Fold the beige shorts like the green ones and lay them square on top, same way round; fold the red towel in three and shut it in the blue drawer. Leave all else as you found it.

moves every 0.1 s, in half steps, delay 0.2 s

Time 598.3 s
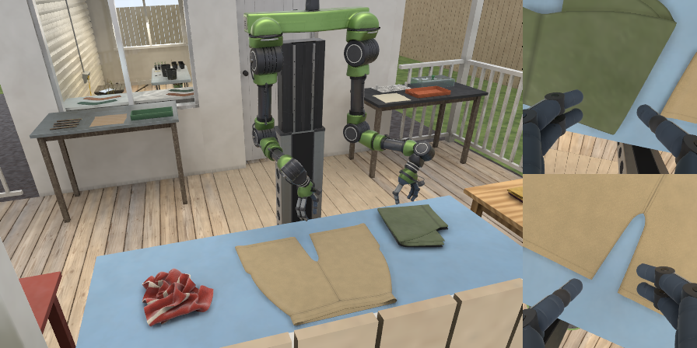C527 R541726597511597477429491430059t500461645i512537646m488537646e497664680 L652724614500600500407500464060t500539645i512463646m488463646e611665685

B519490415
B518490417
B518490419
B516490423
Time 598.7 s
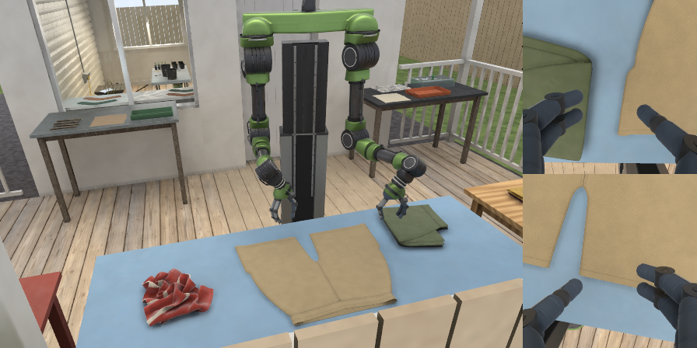C527 R514726594505597475414491450059t500461645i512537646m488537646e491664685 L626724584500600500401500488060t500539645i512463646m488463646e604665662

B515492428
B514492435
B513493442
B511494449
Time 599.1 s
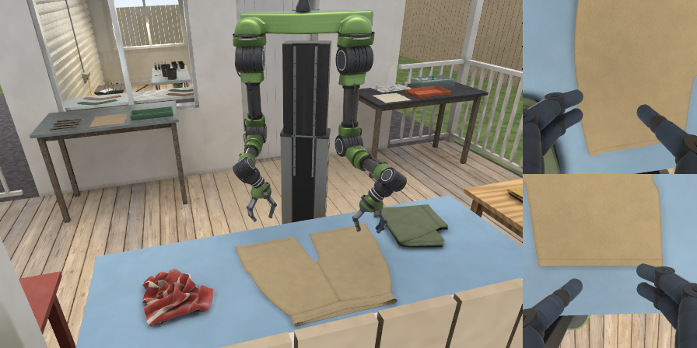C527 R492726597500597475406491468059t500461645i512537646m488537646e488664692 L600724564500600500400500508060t500539645i512463646m488463646e592665644

B509496457
B507496467
B506497477
B503498486
